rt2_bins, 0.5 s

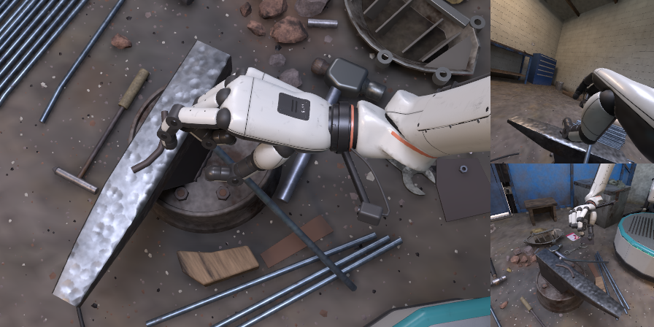R 373 559 415, -33 69 -65, 18 72 67, 35, tips 22 27 164, 22 106 165, 9 61 105, -14 57 94, -30 56 84. Camera 192 435 1084, 28 7 -96, 23 -97 -1

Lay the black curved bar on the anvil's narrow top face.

1 128 128 128 128 128 128 188 128 128 128 128 128 128 128 128 128 128 128 128 128 128 128
